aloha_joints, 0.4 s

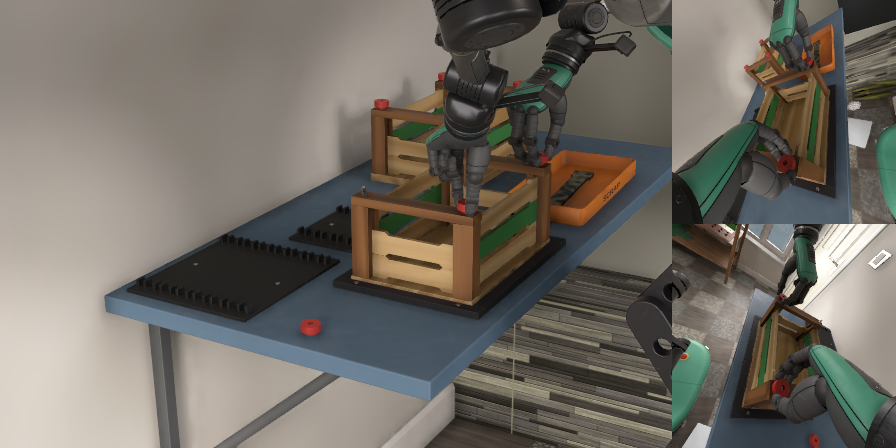R joints 88 68 -113 124 84 -33 -16, 352 -129 156, -1 0 -100, 35 93 -1, 18, tips 15 30 124, 24 63 124, 6 64 125, -10 42 56, -22 41 51. L joints 102 64 -130 130 52 -30 30, 352 121 156, 1 1 -100, -60 80 0, 19, tips 15 -31 124, 24 -65 125, 6 -64 124, -10 -42 56, -22 -41 51. Torso joints 353. Base. Camera -285 1435 667, 51 -79 -35, -84 -54 -3
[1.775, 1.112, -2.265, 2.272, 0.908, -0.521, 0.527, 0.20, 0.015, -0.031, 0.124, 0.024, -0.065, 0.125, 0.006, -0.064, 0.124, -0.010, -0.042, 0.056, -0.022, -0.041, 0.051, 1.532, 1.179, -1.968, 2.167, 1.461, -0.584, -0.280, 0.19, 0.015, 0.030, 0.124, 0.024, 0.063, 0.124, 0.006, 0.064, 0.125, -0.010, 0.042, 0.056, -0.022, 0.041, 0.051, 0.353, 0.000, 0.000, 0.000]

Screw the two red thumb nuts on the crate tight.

[1.842, 1.042, -2.306, 2.120, 1.741, -0.457, -0.544, 0.04, 0.016, -0.052, 0.116, 0.022, -0.056, 0.122, 0.005, -0.057, 0.122, -0.010, -0.043, 0.056, -0.021, -0.041, 0.051, 1.299, 1.227, -1.768, 2.303, 0.841, -0.705, 0.543, 0.03, 0.017, 0.051, 0.117, 0.022, 0.054, 0.121, 0.005, 0.054, 0.121, -0.010, 0.042, 0.056, -0.021, 0.040, 0.052, 0.353, 0.000, 0.000, 0.000]
